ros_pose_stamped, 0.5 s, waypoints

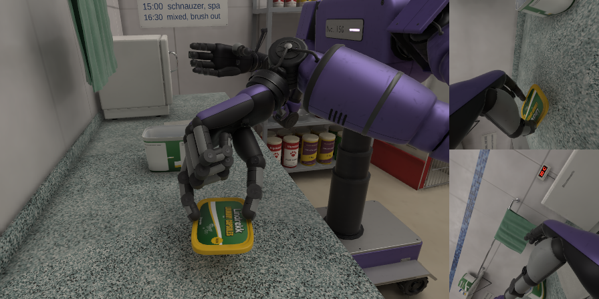R 626 -9 302, 29 94 16, 95 -30 5, 168, tips 26 -18 216, 37 182 218, 7 183 219, -22 184 213, -49 181 180. L 738 661 82, 11 68 -73, -99 16 1, 48, tips 26 -30 218, 27 -133 220, 11 -76 113, -17 -71 101, -38 -71 91. Camera 802 1118 408, -15 -90 -41, -99 17 -2
right_pose: {position: {x: 0.6257, y: -0.0085, z: 0.3023}, orientation: {x: -0.511, y: -0.397, z: -0.624, w: 0.437}}
right_gripper: {position: 0.1680}
right_thumb: {thumb_x: 0.0262, thumb_y: -0.0185, thumb_z: 0.2162}
right_index: {index_x: 0.0369, index_y: 0.1823, index_z: 0.2183}
right_middle: {middle_x: 0.0069, middle_y: 0.1831, middle_z: 0.2193}
right_ring: {ring_x: -0.0219, ring_y: 0.1838, ring_z: 0.2128}
right_little: {little_x: -0.0491, little_y: 0.1807, little_z: 0.1800}
left_pose: {position: {x: 0.7381, y: 0.6612, z: 0.0816}, orientation: {x: -0.600, y: 0.710, z: 0.241, w: 0.280}}
left_gripper: {position: 0.0482}
left_thumb: {thumb_x: 0.0263, thumb_y: -0.0300, thumb_z: 0.2176}
left_index: {index_x: 0.0267, index_y: -0.1332, index_z: 0.2196}
left_middle: {middle_x: 0.0110, middle_y: -0.0756, middle_z: 0.1130}
left_ring: {ring_x: -0.0172, ring_y: -0.0711, ring_z: 0.1009}
left_little: {little_x: -0.0375, little_y: -0.0712, little_z: 0.0914}

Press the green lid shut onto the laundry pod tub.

right_pose: {position: {x: 0.6258, y: -0.0087, z: 0.3022}, orientation: {x: -0.512, y: -0.398, z: -0.624, w: 0.437}}
left_pose: {position: {x: 0.7536, y: 0.6071, z: 0.1160}, orientation: {x: -0.463, y: 0.807, z: 0.183, w: 0.318}}
left_gripper: {position: 0.0346}
left_thumb: {thumb_x: 0.0269, thumb_y: -0.0377, thumb_z: 0.2169}
left_index: {index_x: 0.0275, index_y: -0.1249, index_z: 0.2188}
left_middle: {middle_x: 0.0110, middle_y: -0.0783, middle_z: 0.1100}
left_ring: {ring_x: -0.0174, ring_y: -0.0747, ring_z: 0.0984}
left_little: {little_x: -0.0375, little_y: -0.0727, little_z: 0.0889}
